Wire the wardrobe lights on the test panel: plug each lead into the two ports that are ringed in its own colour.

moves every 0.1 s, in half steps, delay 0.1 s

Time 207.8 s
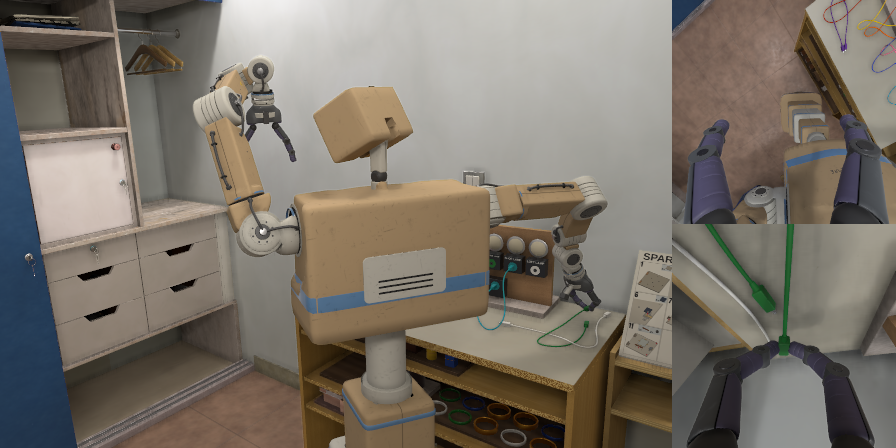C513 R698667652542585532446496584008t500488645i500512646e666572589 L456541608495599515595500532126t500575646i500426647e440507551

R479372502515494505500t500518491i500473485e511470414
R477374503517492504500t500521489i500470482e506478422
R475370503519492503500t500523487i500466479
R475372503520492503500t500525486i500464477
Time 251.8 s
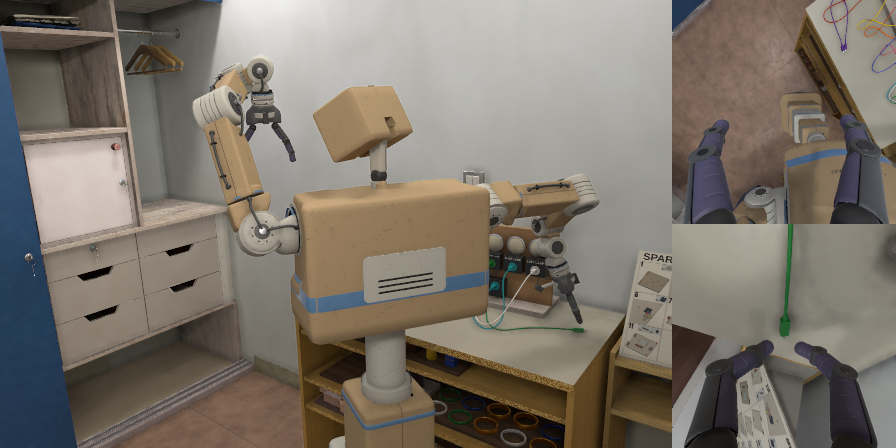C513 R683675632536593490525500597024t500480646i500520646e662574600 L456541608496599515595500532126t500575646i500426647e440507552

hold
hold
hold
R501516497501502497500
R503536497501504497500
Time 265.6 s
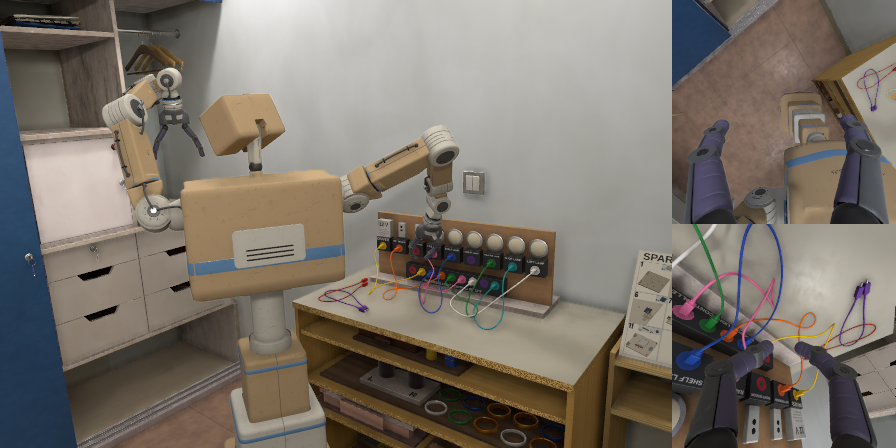C513 R568645699474591532408487462024t500479646i500520647e578541636 L375541677496599515595500532126t500575646i500426647e359507620

R427530495506414498500
R434528496507412497500
R438526497507412497500
R440524496509412494500
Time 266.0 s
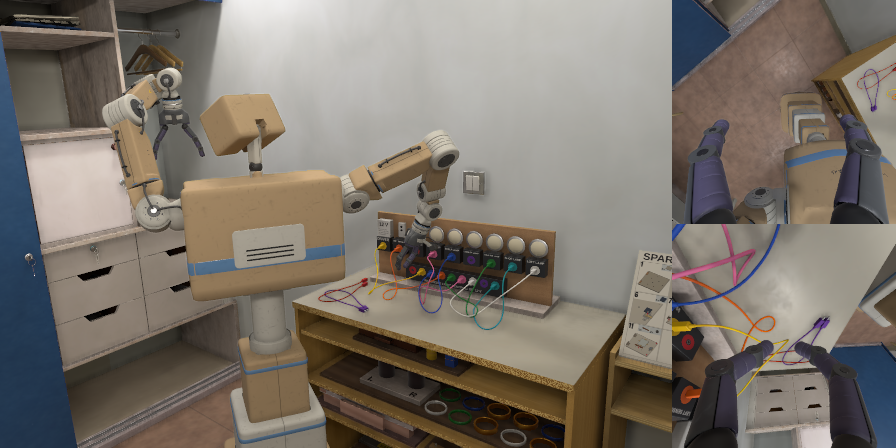C513 R553652698460591514450492414024t500479646i500520647e580545648 L375541677496599515595500532126t500575646i500426647e359507620

R443524497509412494500
R447522497509410494500
R452520498509412496500
R451518496509410496500
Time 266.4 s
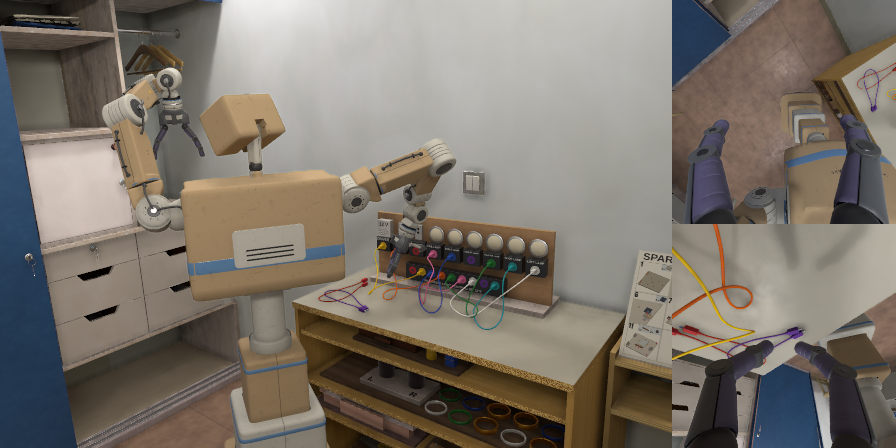C513 R542657697461592493513498401024t500479646i500520647e580554661 L375541677495599515595500532126t500575646i500426647e359507620

R454516497509412496500e500588549
R458516497509414496500e495620543
R462514496509418496500e487634544
R472510494506436498500e480596536
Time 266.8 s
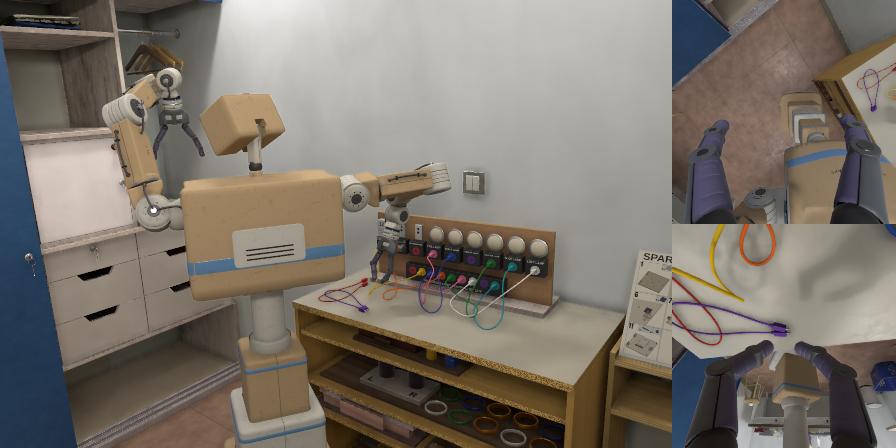C513 R533661696472593478569504428024t500480646i500520647e580576670 L375541677496599515595500532126t500575646i500426647e359507620

R477506496503452497500e476544542
R481504497503462497500e479510539
R485502500503464497500e479498539
R484504498501462497500e476496542
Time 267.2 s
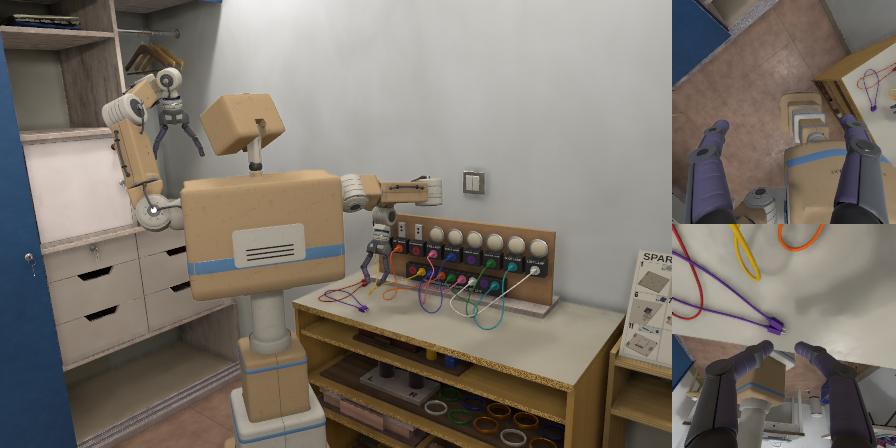C513 R529663696481594472589504454024t500479646i500520647e575581678 L375541676496599515595500532126t500575646i500426647e359507620

R475508497503444497500e462498556
R468514495503424497500e446498571
R464520495500416496500e429494582
R464524497499420496500e421490579
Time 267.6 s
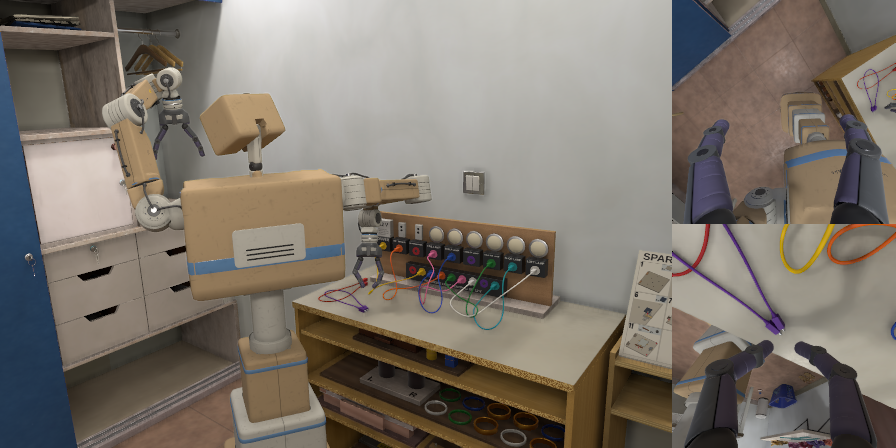C513 R524667696499595468600502504024t500479646i500520647e564580692 L375541677495599515595500532126t500575646i500426647e359507620

R473526496499434496500e428488563
R481528495497454497500e440494545
R490524496497474499500e458500530
R497516497499488498500e474498517
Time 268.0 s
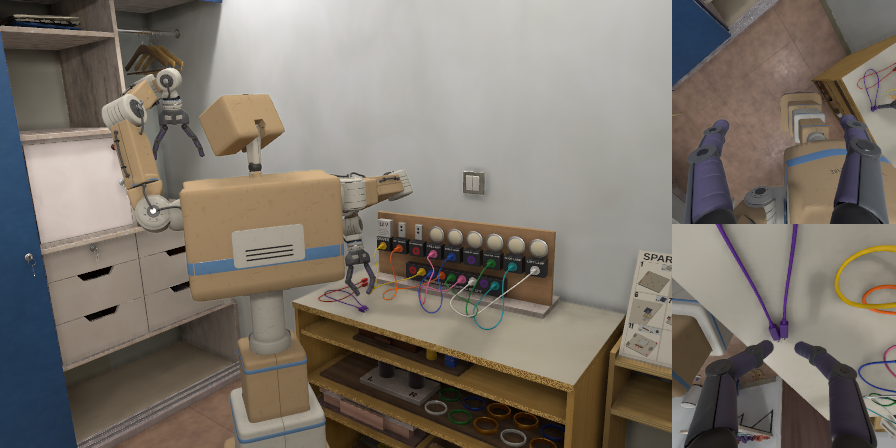C513 R520673696513594468592500540024t500479646i500520647e552579702 L375541677496599515595500532126t500575646i500426647e359507620

R499508496500494500500e488498507
R499504496e491498506
hold
R499498498
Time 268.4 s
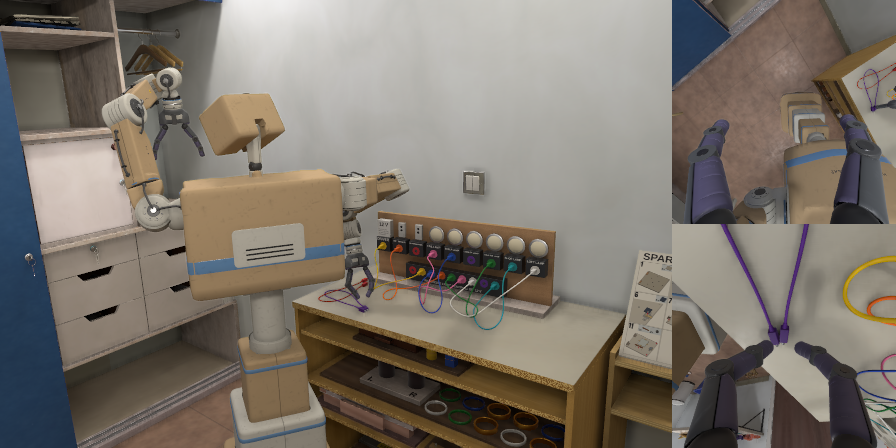C513 R520675696514594468591500542024t500479646i500520647e550578703 L375541677496599515595500532126t500575646i500426647e359507620

hold
hold
R498512518502504499500t500498500i500502500
R498528538502506499500
R498532538
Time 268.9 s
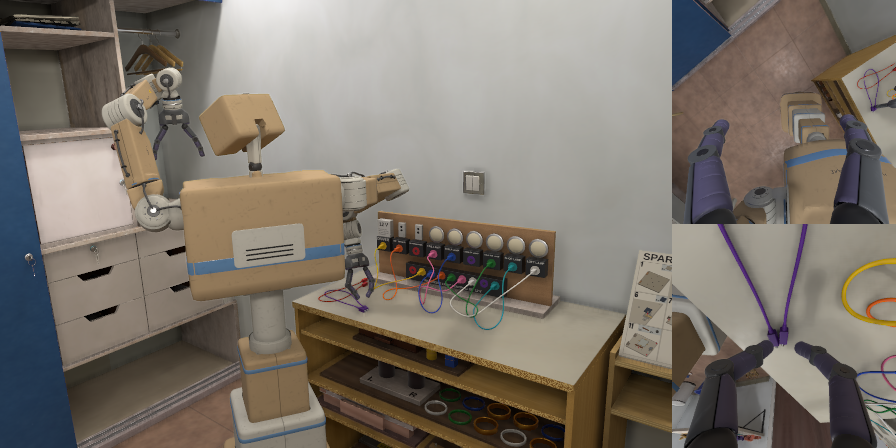C513 R520677698514594469591500540026t500479646i500521647e548580704 L375541676496599515595500532126t500575646i500426647e359507620

R499530524502502499500
R499522509
R499514498
R493506492
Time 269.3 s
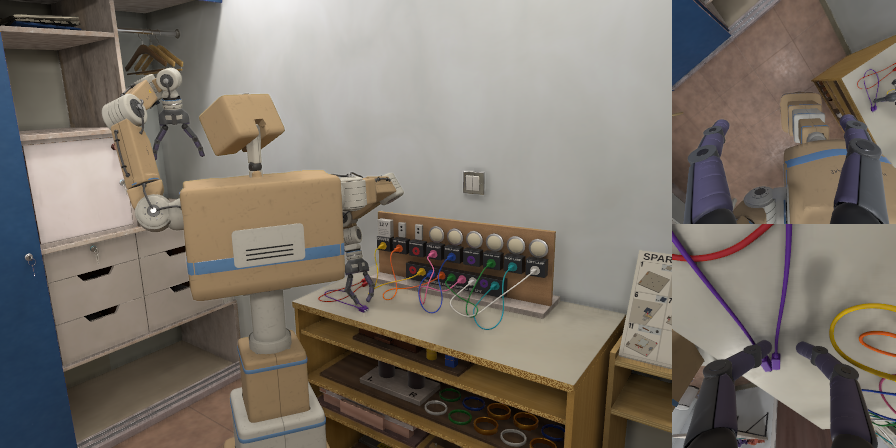C513 R519683703514594469592500539028t500478646i500522647e545583706 L375541677496599515595500532126t500575646i500426647e359507620

R484500487
R480496482
R483496479
R498496479
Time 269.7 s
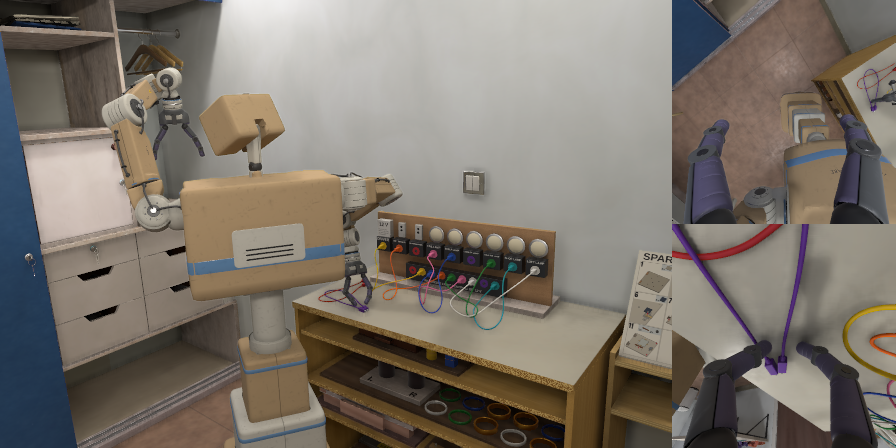C513 R517684701514594469592499539028t500478646i500522647e544583706 L375541677496599515595500532126t500575646i500426647e359507620

R516498476i500498499
R524498473t500504499i500493498
R521498472t500503500i500497500
R516498474t500505499i500492498
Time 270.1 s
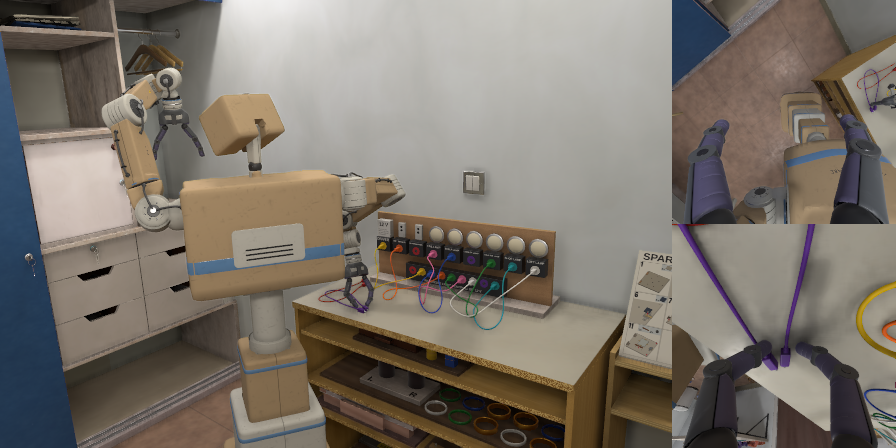C513 R520684696514594469592499539023t500479646i500519646e549583703 L375541676496599515595500532126t500575646i500426647e359507620

R508500477t500499501i500501501
R503500486t500499501
hold
hold
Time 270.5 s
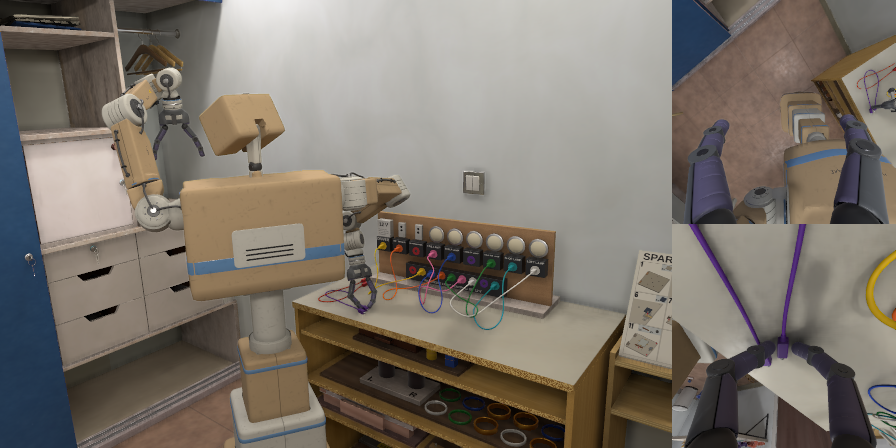C513 R521684693513594469592500539019t500482645i500518646e550584702 L375541677496599515595500532126t500575646i500426647e359507620

Rt500504501i500496501
Ri500496500
Rt500505500i500495500
Rt500506500i500494500
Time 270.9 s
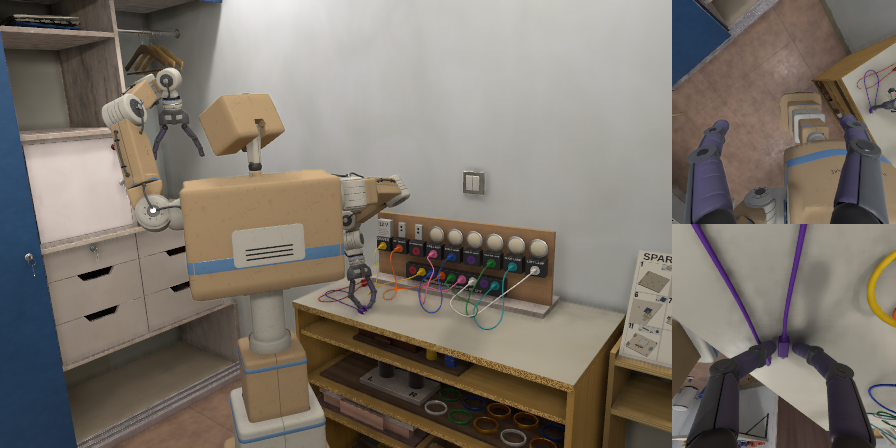C513 R521684692513594469592500539013t500485646i500515647e551584702 L375541676496599515595500532126t500575646i500426647e359507620

Rt500506500i500495500
Rt500501499i500499499
Rt500511495i500484493
Rt500520489i500470483
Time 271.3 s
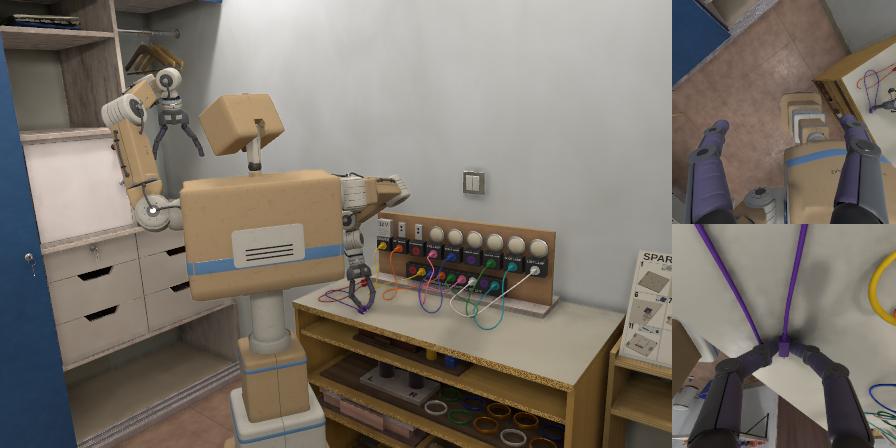C513 R521684692513594469592500539011t500486647i500513647e551584702 L375541676496599515595499532126t500575646i500426647e359507620

R501500497t500527484i500462475
Rt500526485i500464476
Ri500464476
Rt500523488i500467480
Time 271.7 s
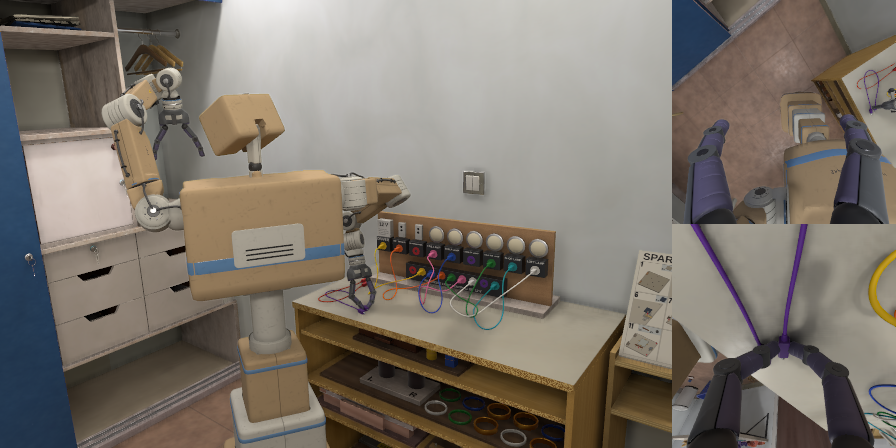C513 R521684692514594469592500539006t500488645i500511646e550584702 L375541677496599515595500532126t500575646i500426647e359507620

Rt500525486i500464476
R501494497
R501470497501508502500
R503442497503522503500t500520490i500470483
R516430498505546507500t500514494i500478489
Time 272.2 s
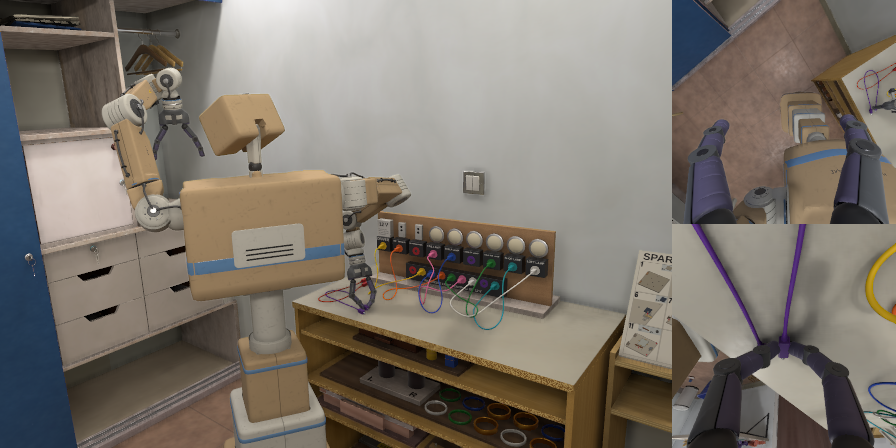C513 R522680692511594469594500535006t500488645i500511646e555580700 L375541677496599515595500532126t500575646i500426647e359507620

R531436496506566509500
R542444498506578509500t500517492i500475487
R549456498505582507500t500520490i500471484
R555462498504586505500t500523488i500468481
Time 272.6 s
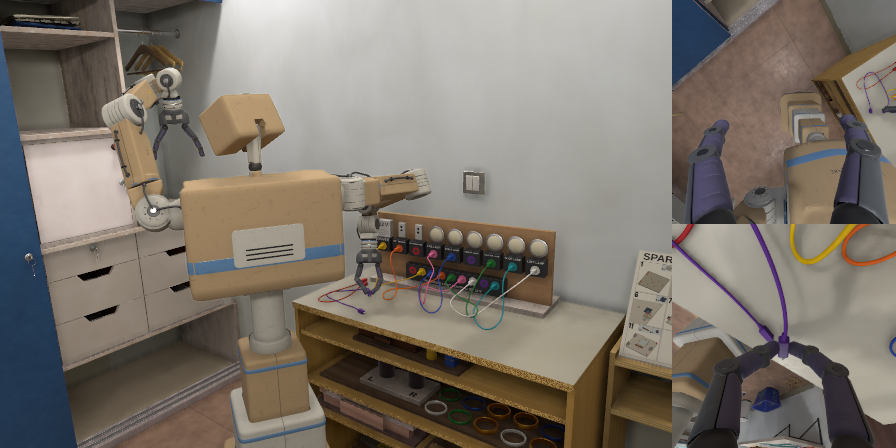C513 R528668693491596473599505487007t500488646i500511646e574575681 L375541676496599515595500532126t500575646i500426647e359507620

R559464496503588501500t500525486i500465478
R561466497500586500500t500523488i500468481
R563468496499588498500t500525487i500465478
R565468496499588496500t500526485i500464476
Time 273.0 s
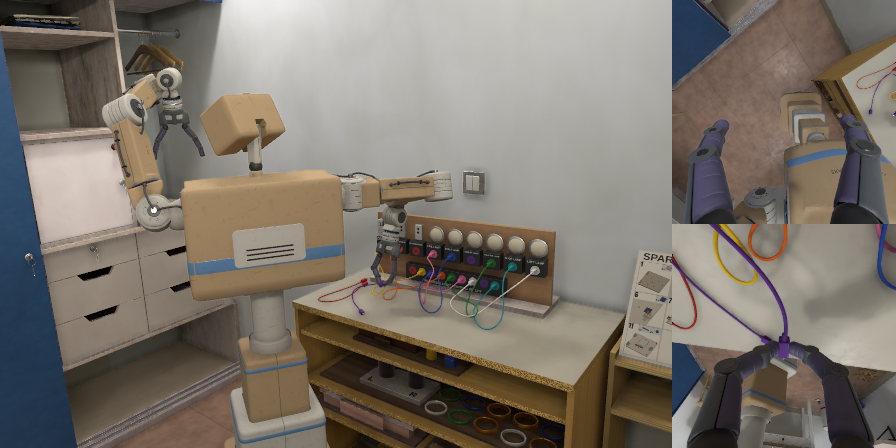C513 R541661693475596486570507429007t500488645i500511646e584575657 L375541676496599515595500532126t500575646i500426647e359507620

R565468496499588496500e514476421 Le501502504
R566466498497586497500t500525486e508454432
R568464497497588497500
R568466497499588498500
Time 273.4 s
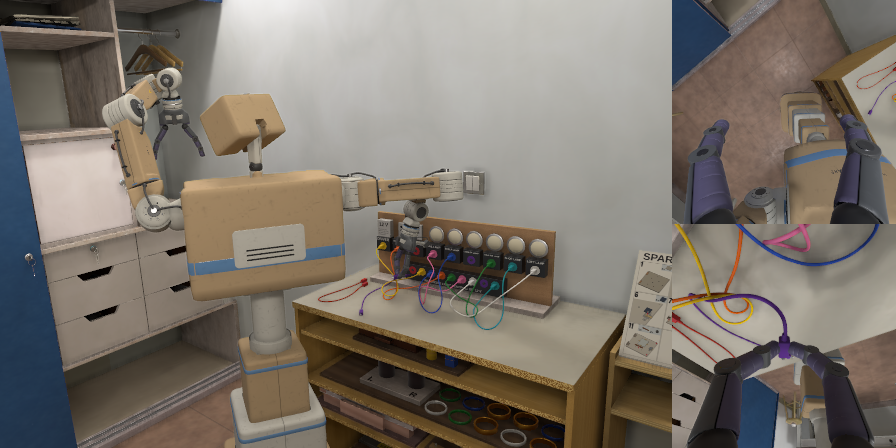C513 R556654693473596501512505401006t500488645i500511646e586569641 L375541676496599515595500532126t500575646i500426647e359507620

R568466497500590500500e495478438
R568464497501590502500e491480445
R568464497501590502500
R568468497501588502500t500523488i500466480
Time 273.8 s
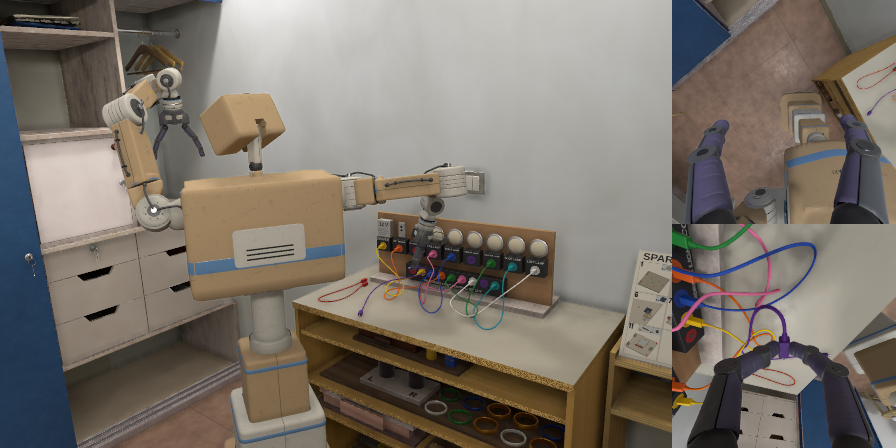C513 R573646693480596519441504419006t500488645i500511646e584565628 L375541676496599515595500532126t500575646i500426647e359507620

R570470498501588502500t500525486i500463476
R572472497503590503500
R572476497503590503500e496510478
R572482497504588505500
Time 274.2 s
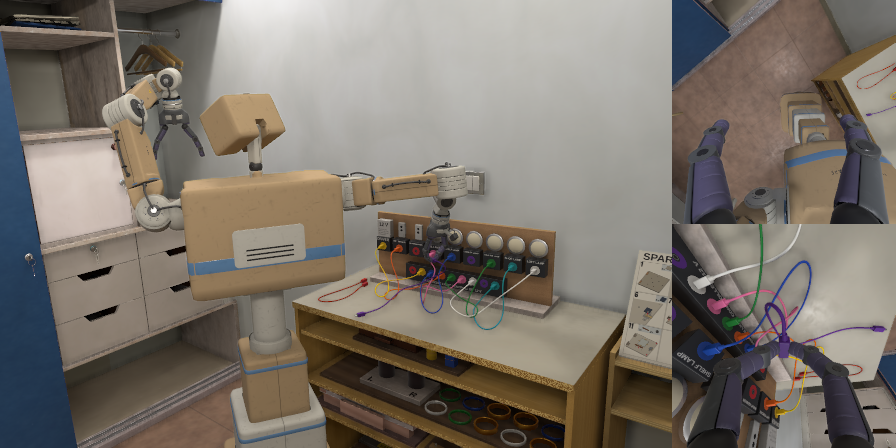C513 R587642693492596528407503465006t500488645i500511646e583565621 L375541677496599515595500532126t500575646i500426647e359507620

R573486499506588504500e498498494
R573492499505588502500e500488504
R570502498505586502500
R567534501505570502500t500523488i500466479
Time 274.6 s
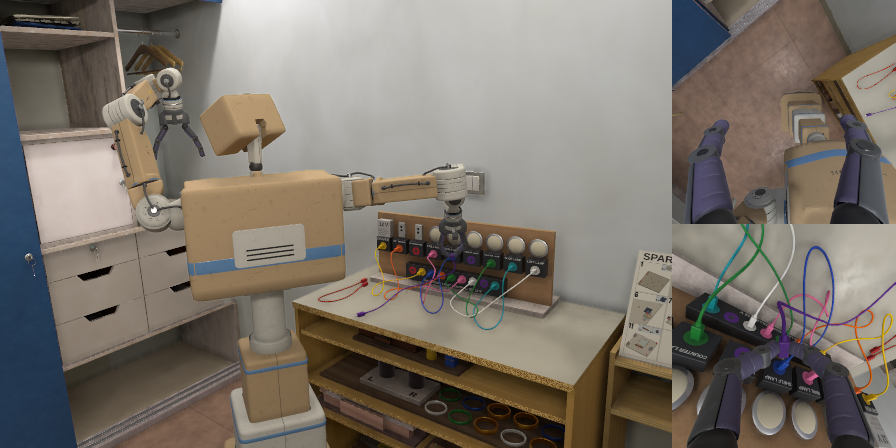C513 R603640694509595531404500529006t500488645i500511646e583565621 L375541676496599515595500532126t500575646i500426647e359507620

R561568502504550500500t500525486i500463476
R546594497502530499500
R530604490499514498500
R525584481499506496500
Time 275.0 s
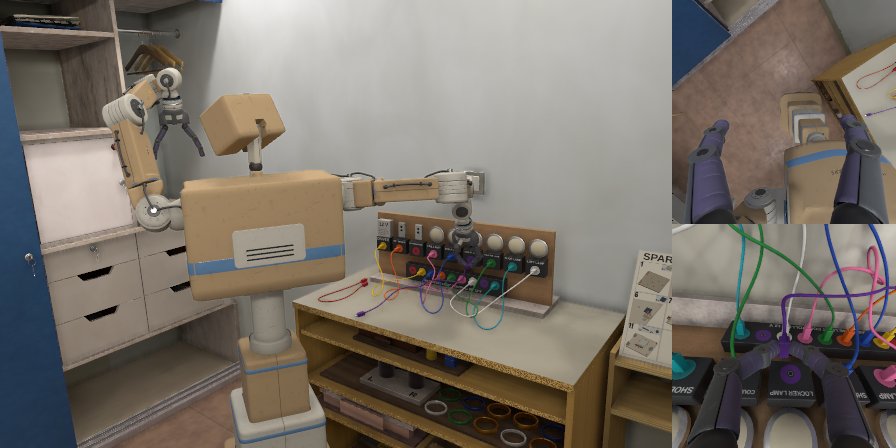C513 R615656694518594529419498559006t500488645i500511646e585572627 L375541677496599515595500532126t500575646i500426647e359507620

R525556475499504496500
R518530480
R511516489t500521490i500470483
R506506493500500500500t500515493i500478489
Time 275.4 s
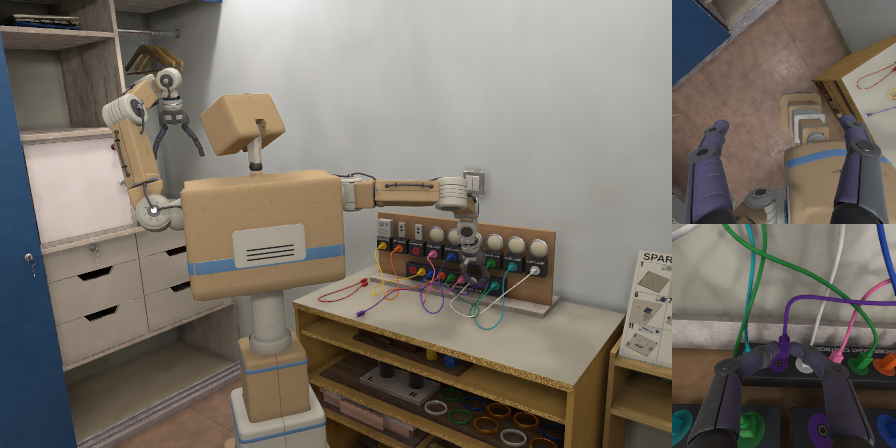C513 R620667691520594527421500561006t500488645i500511646e585575628 L375541676496599515595499532126t500575646i500426647e359507620

R502502495t500512495i500482492
hold
hold
hold
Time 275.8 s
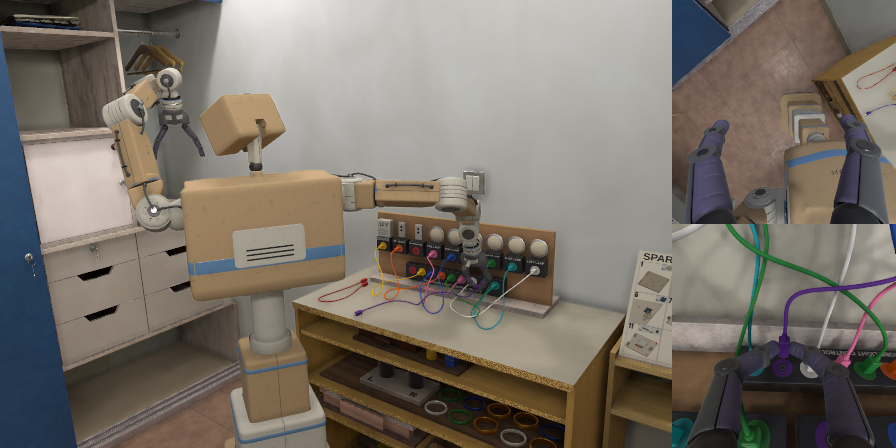C513 R621668690520594527421500561007t500488646i500512646e585575628 L375541677496599515595500532126t500575646i500426647e359507620

R499498498
hold
hold
hold
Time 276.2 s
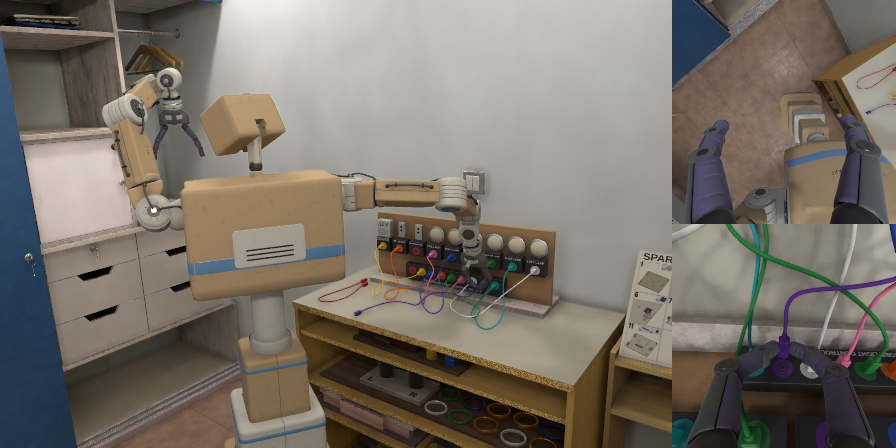C513 R621668690520594527421500561007t500488646i500512646e585575629 L375541677496599515595500532126t500575646i500426647e359507620

hold
hold
R505496507
R512494515501502497500e501510514
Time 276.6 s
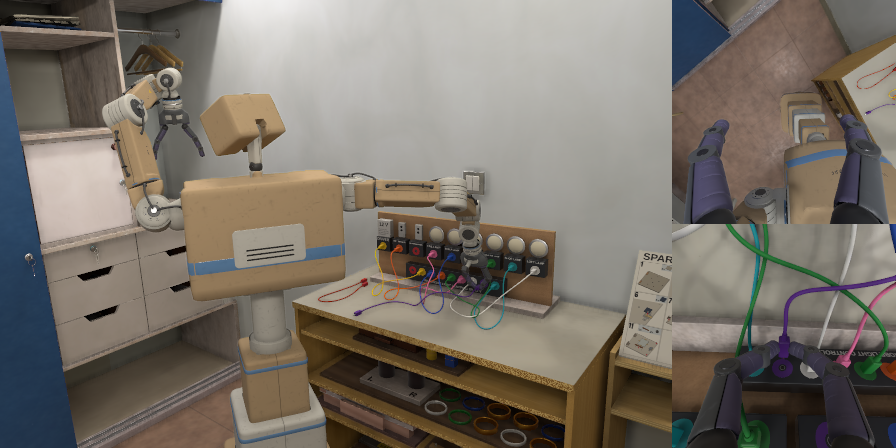C513 R622668691520594527421500561007t500488646i500512646e585575629 L375541676496599515595500532126t500575646i500426647e359507620

R510494515
R509494512502500499500
R507496508t500514494i500480490
R506496509t500517492i500476488
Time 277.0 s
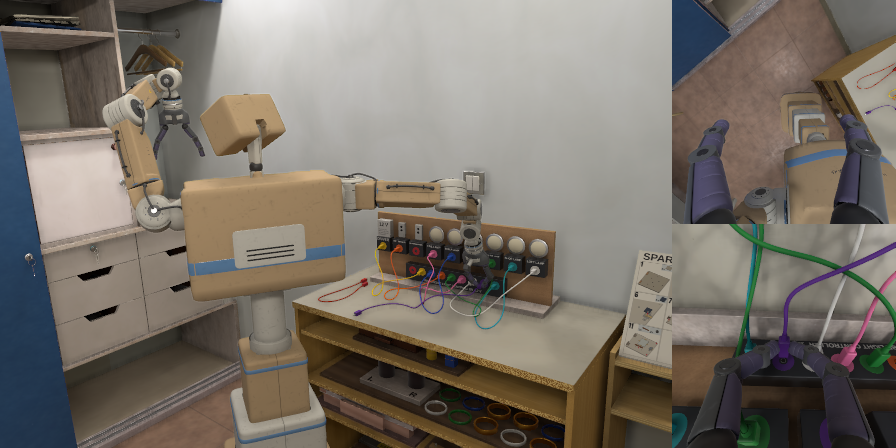C513 R624668694521594528421500561007t500488646i500512646e585576632 L375541676496599515595500532126t500575646i500426647e359507620

R506496509t500519490i500472485
R506496509t500522489i500469482
R505496507t500524487i500466479
R505496507t500526485i500463476
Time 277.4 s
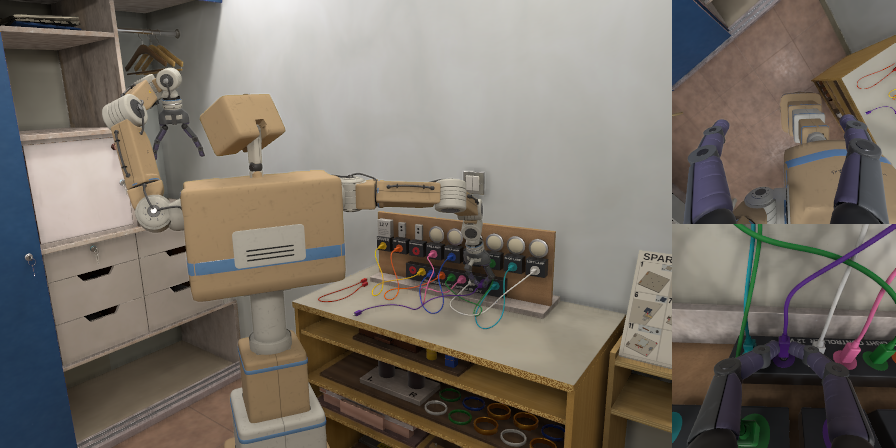C513 R625668695521594528421500562007t500488645i500511646e586577634 L375541676496599515595500532126t500575646i500426647e359507620

R506496509
R506496510
R510498513
R511496517
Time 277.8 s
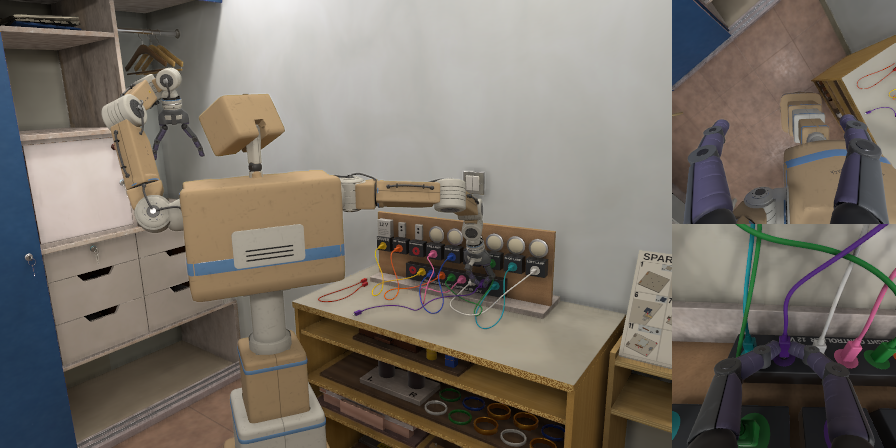C513 R626668696521594528421500561006t500489645i500512646e586577635 L375541676496599515595499532126t500575646i500426647e359507620

R511496517
hold
hold
hold
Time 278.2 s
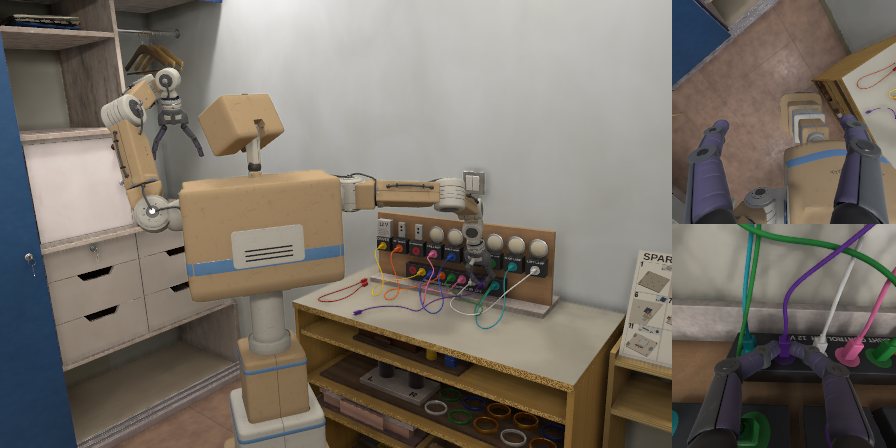C513 R626668696521594528421500562006t500489645i500512646e586577636 L374541676496599515595499532126t500575646i500426647e359507620

hold
hold
hold
R510500515
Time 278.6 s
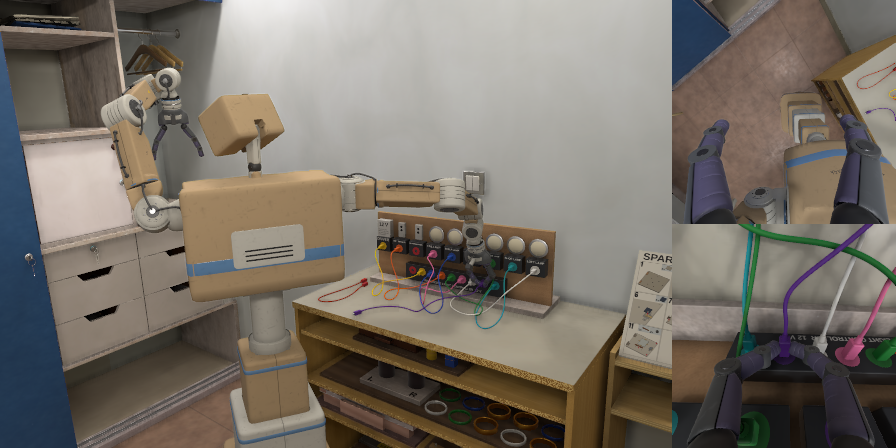C513 R626668696521594528421500562006t500489645i500512646e586577636 L375541676496599515595499532126t500575646i500426647e359507620

R511500517
hold
hold
R509500516
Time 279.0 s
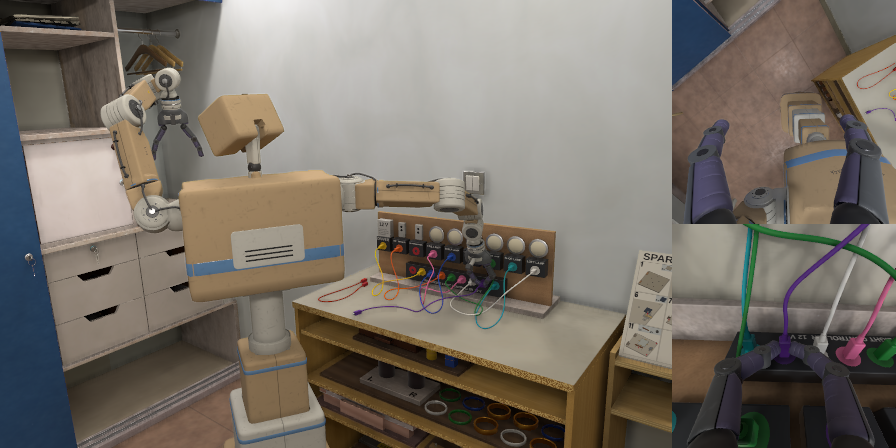C513 R626668697522594528421500562006t500489645i500512646e586577637 L374541676496599515595499532126t500575646i500426647e359507620

R509500518
hold
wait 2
R510498520
R513498521
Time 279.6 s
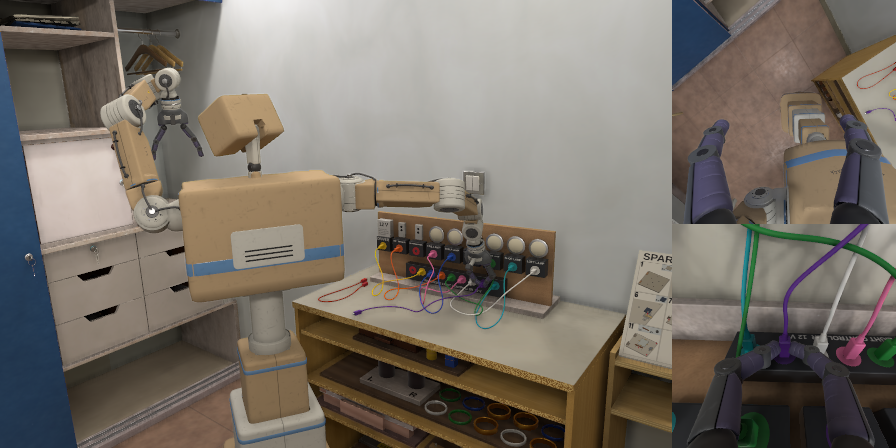C513 R626669697522594528421500562006t500489645i500512646e586577637 L374541676496599515595499532126t500575646i500426647e359507620

hold
hold
hold
R504498511t500524486
R498498505t500517491i500472484
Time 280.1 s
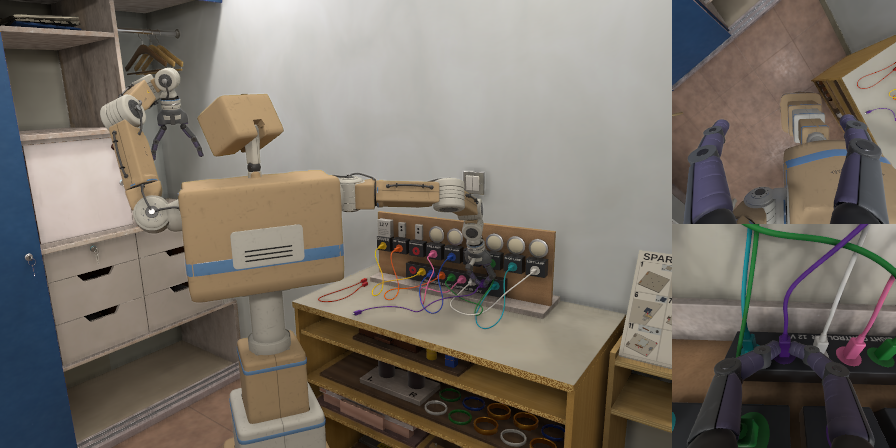C513 R626668697522594528421500562006t500489645i500512646e586577637 L374541676496599515595499532126t500575646i500426647e359507620

R496498501t500503498i500492496
R496498501t500492501i500507500
R496498500t500491501i500509501
R492494497t500491501i500510501
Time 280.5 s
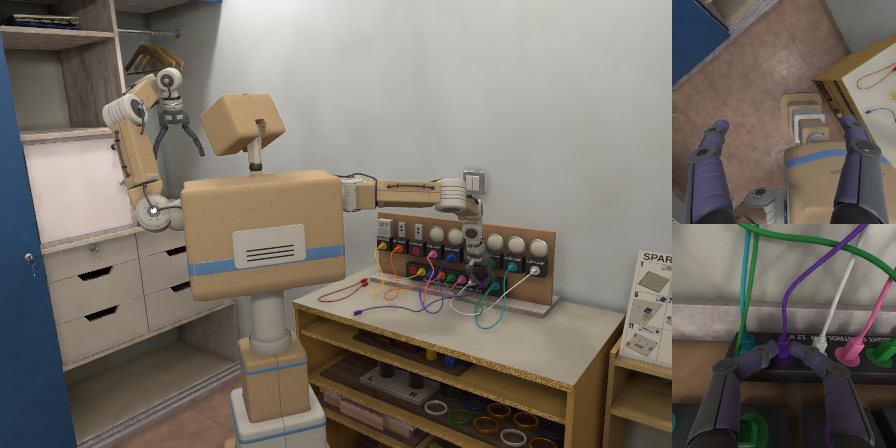C513 R626669697522593528421500562013t500485645i500514646e586577635 L375541676495599515595500532126t500575646i500426647e359507620

R479478485499498503500t500494501i500506501
R461456477499496503500t500496500i500502500
R443428482499496503500
R435408494501490502500t500501500
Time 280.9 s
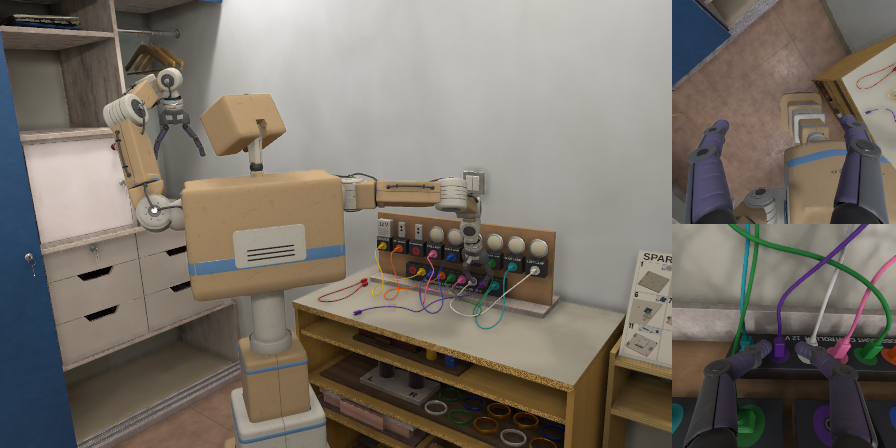C513 R620663694520594529420499560028t500477646i500521647e585573627 L375541677495599515595500532126t500575646i500426647e359507620

R439398498500464500500t500503500e490464465
R442398499499438498500e489464468
R419430502499424503500
R388466506496418506500
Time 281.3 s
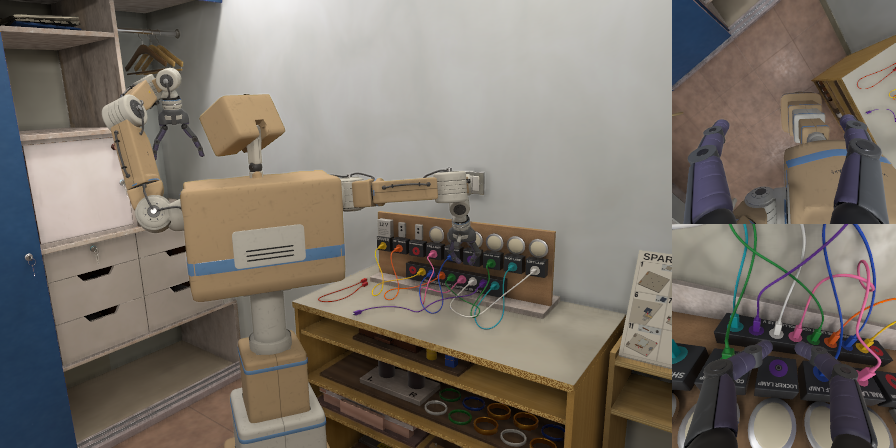C513 R604642695508593535403499526025t500479646i500520646e583565620 L375541676496599515595500532126t500575646i500426647e359507620

R374492507494414507500
R367508507492412507500
R371522506492414507500e511506545
R376532506492414507500
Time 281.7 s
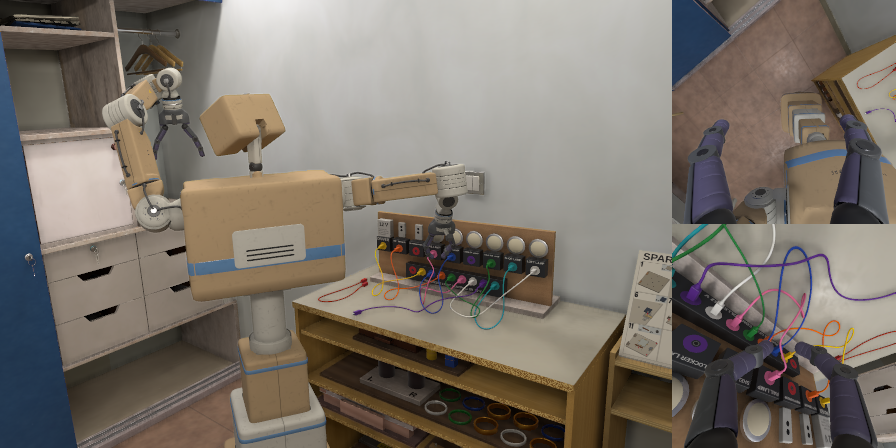C513 R580642696487595529404496472025t500479646i500520646e584564625 L375541676495599515595500532126t500575646i500426647e359507620

R388536506494422507500
R405534503496432506500
R432524501497452503500
R455516501499468503500
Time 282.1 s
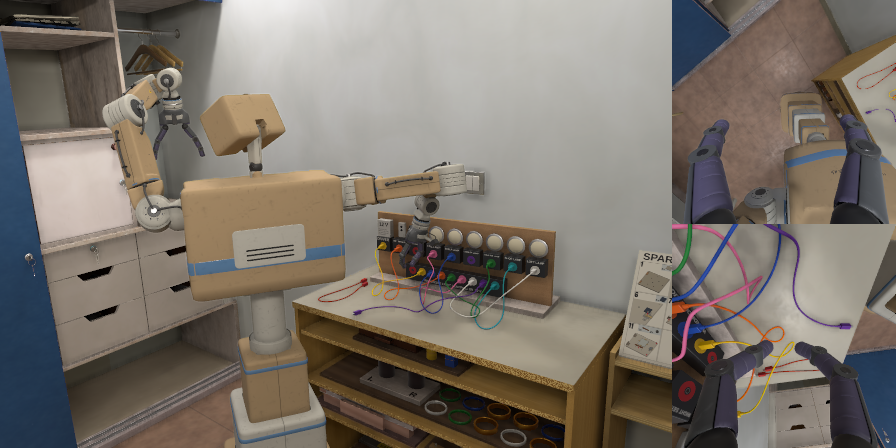C513 R557650698472595513433490427025t500479646i500520646e586566639 L375541677495599515595500532126t500575646i500426647e359507620

R478506498501484502500
hold
hold
hold
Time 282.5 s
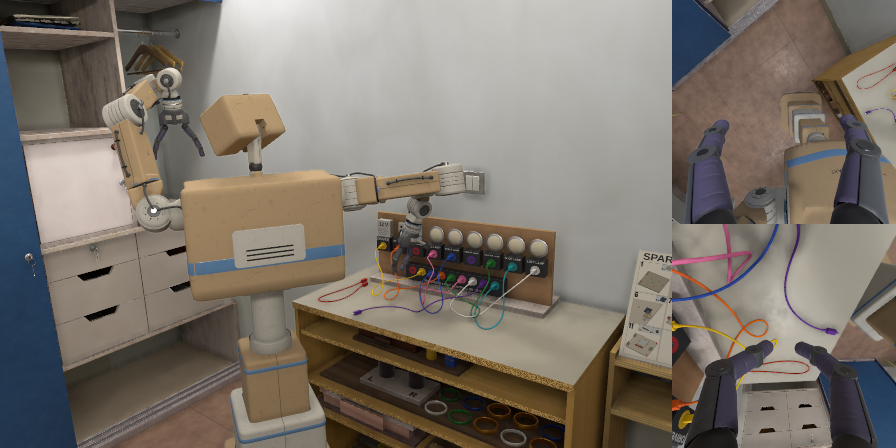C513 R553652698470595510441490420025t500479646i500520646e586566641 L375541676496599515595500532126t500575646i500426647e359507620

B499500500
B494496500
B483489500
B472482500
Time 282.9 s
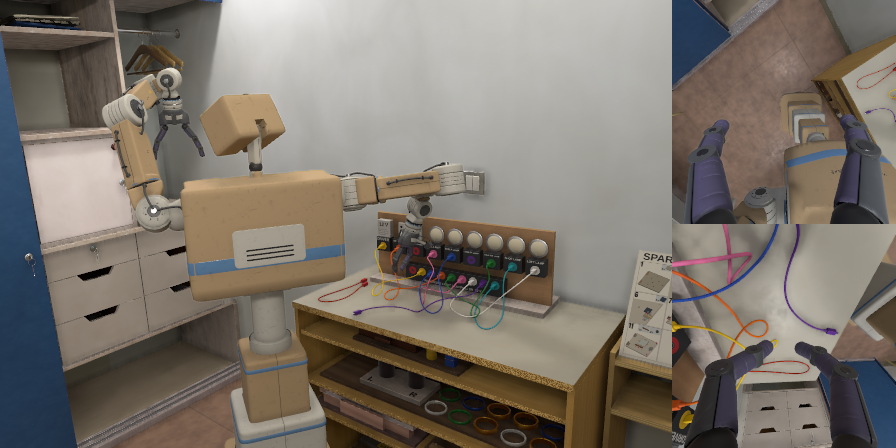C513 R554652697470595510441490420025t500479646i500520646e589566638 L376542676496599514595499532126t500575646i500426647e362507617

B464478500
B461476500
B463477500
B469480500
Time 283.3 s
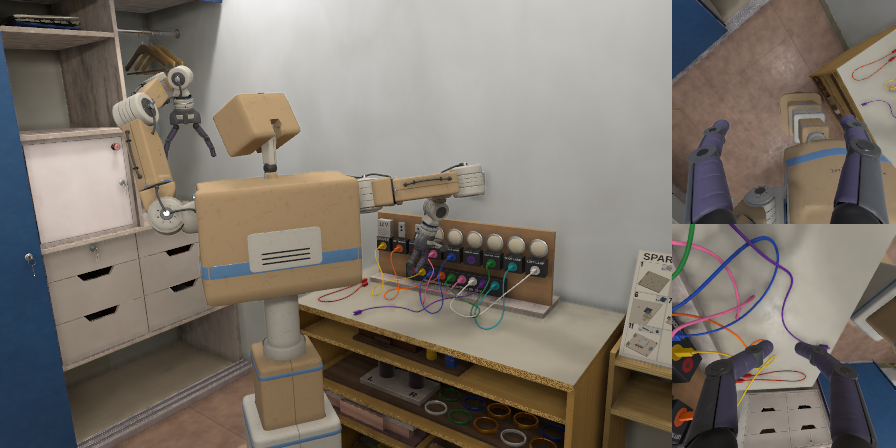C513 R571652683469595510441490420025t500479646i500520646e603566626 L393541661495599515595500532126t500575646i500426647e376507605

B478486500
hold
hold
hold
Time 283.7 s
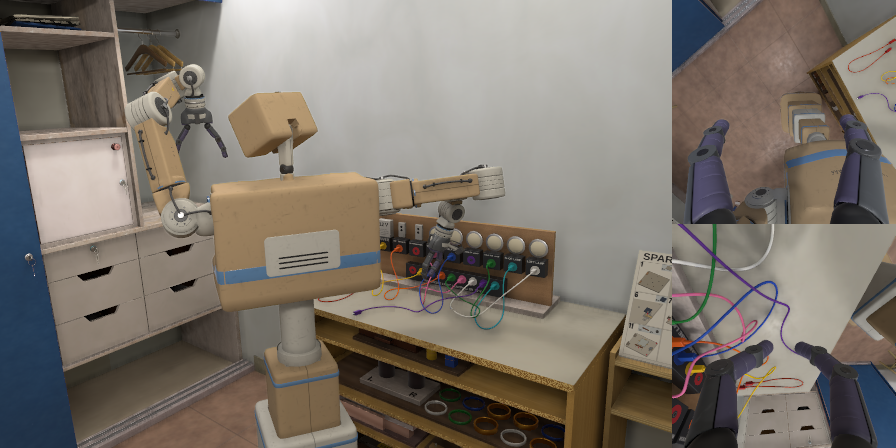C513 R576652679470595510441490420025t500479646i500520646e608566623 L398541657495599515595500532126t500575646i500426647e381507601

hold
hold
hold
hold
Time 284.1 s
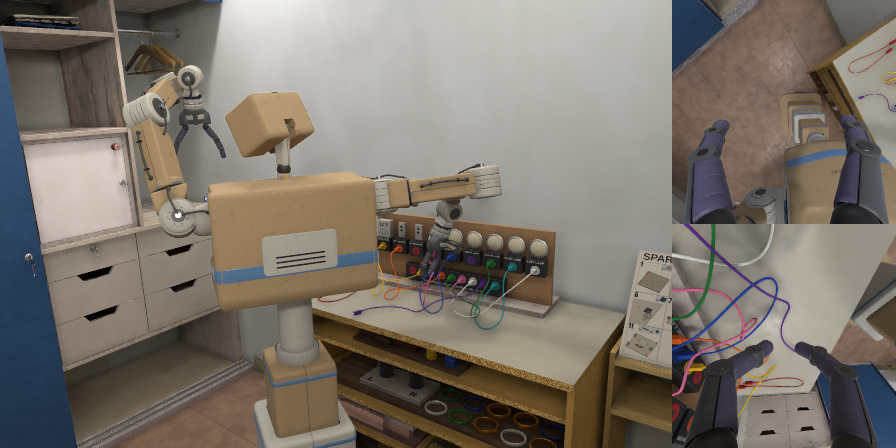C513 R575652679470595510441490420025t500479646i500520646e608566623 L397541658496599515595500532126t500575646i500426647e381507601

hold
hold
hold
R471504498501492502500
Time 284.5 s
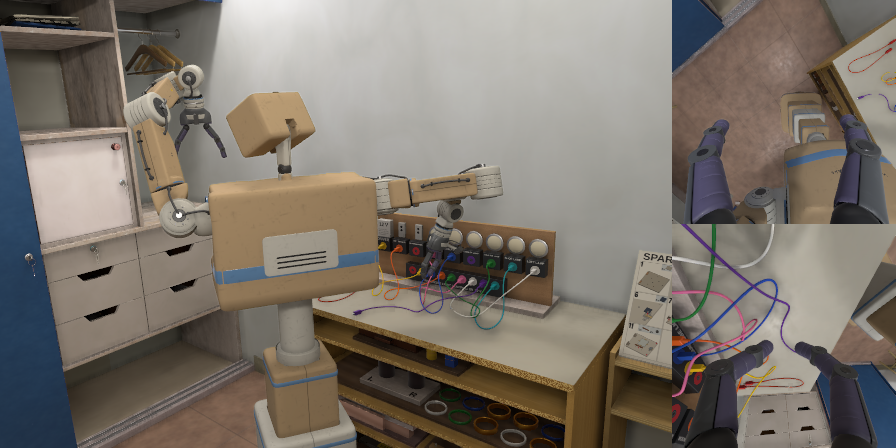C513 R575652679470595510441490420025t500479646i500520646e608566623 L397541658496599515595500532126t500575646i500426647e381507602

R442512501500482504500
R413520504500460506500
R395524507503438507500
R386526506506424509500
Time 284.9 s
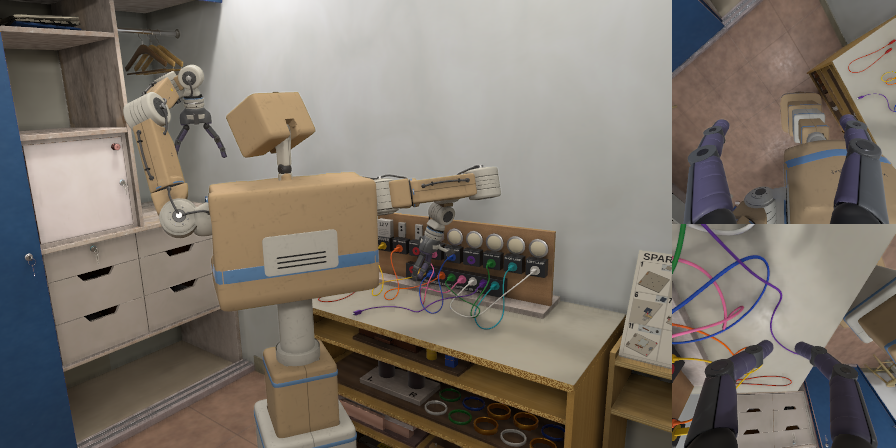C513 R562656680465594503459488409025t500479646i500520646e607569635 L397541658495599515595500532126t500575646i500426647e381507602

R382526506507416508500
R378528507509412507500
R380528507511416506500
R379532505513418506500e417544621
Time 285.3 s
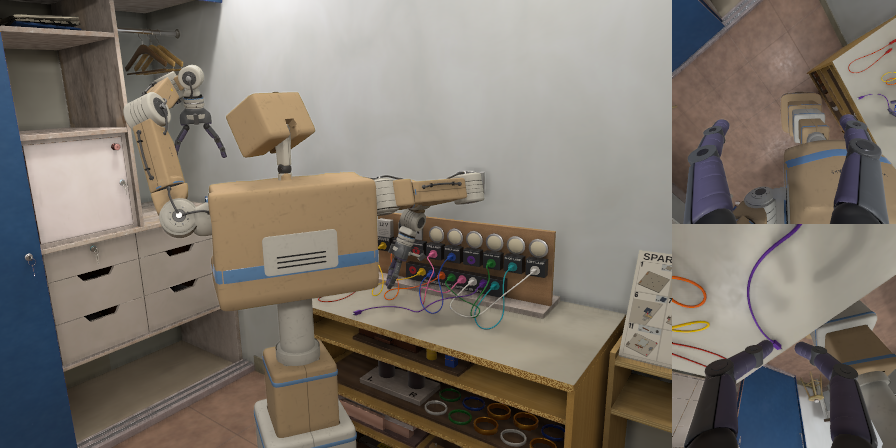C513 R536662682464592485521493402025t500479646i500520646e597579661 L397541658495599515595500532126t500575646i500426647e381507601

R390534505512428504500
R420536504509450501500
R452538500504474500500
R480528497503490501500
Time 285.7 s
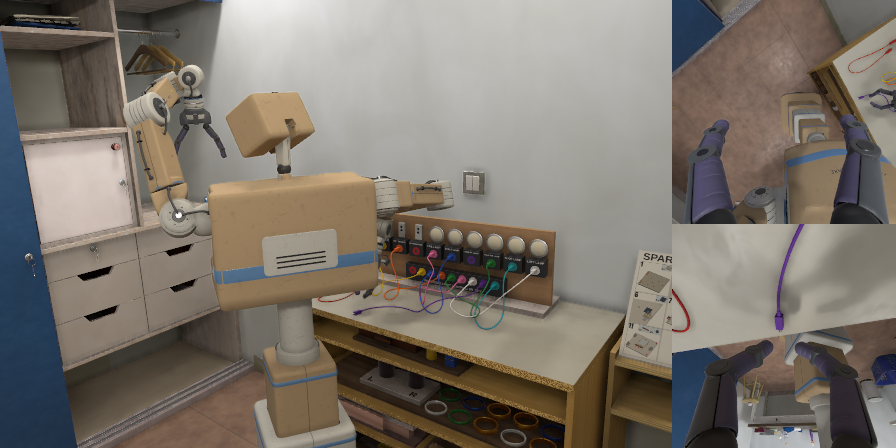C513 R516670683471593476562499421025t500479646i500520646e581586678 L397541658496599515595500532126t500575646i500426647e381507601

R497518497
R499508498
R499504498
hold
